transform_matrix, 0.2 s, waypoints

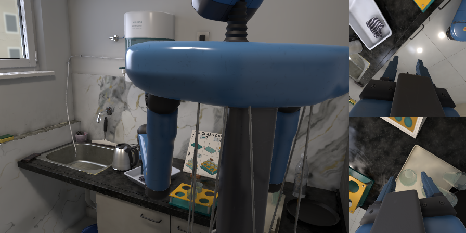R 540 -321 127, 34 3 -94, 9 -100 0, 70. L 504 268 226, 29 4 -95, -96 4 -29, 50. Base. Camera -789 300 810, 96 -14 -23, -14 -99 2
right matrix: 0.936 0.094 0.339 0.540 0.089 -0.996 0.030 -0.321 0.340 0.002 -0.940 0.127; gripper: 0.070
left matrix: -0.026 -0.955 0.295 0.504 -0.999 0.039 0.038 0.268 -0.048 -0.293 -0.955 0.226; gripper: 0.050
base: 0.000 0.000 0.000

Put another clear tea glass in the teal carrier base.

right matrix: 0.936 0.094 0.339 0.538 0.089 -0.996 0.030 -0.320 0.340 0.002 -0.940 0.110
left matrix: -0.026 -0.955 0.295 0.503 -0.999 0.039 0.038 0.269 -0.048 -0.294 -0.955 0.226
